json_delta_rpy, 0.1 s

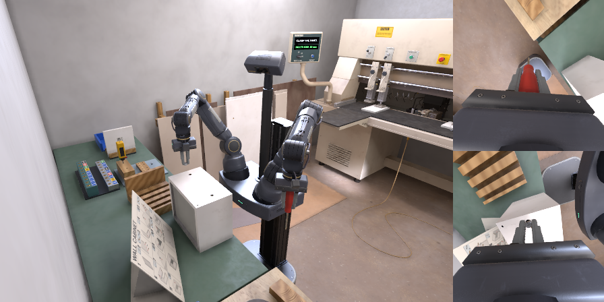R 409 -96 308, 0 1 -100, -97 23 0, 13. L 262 461 323, 0 0 -100, 71 -71 0, 27. Base. Camera 921 1025 946, -51 -75 -43, -83 56 -1

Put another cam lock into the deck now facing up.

{"right": {"position": {"x": -2.3, "y": 9.9, "z": -1.5}, "rotation": {"roll": 0.2, "pitch": 0.0, "yaw": -3.6}, "grip": 0.00}, "left": {"grip": 0.00}}
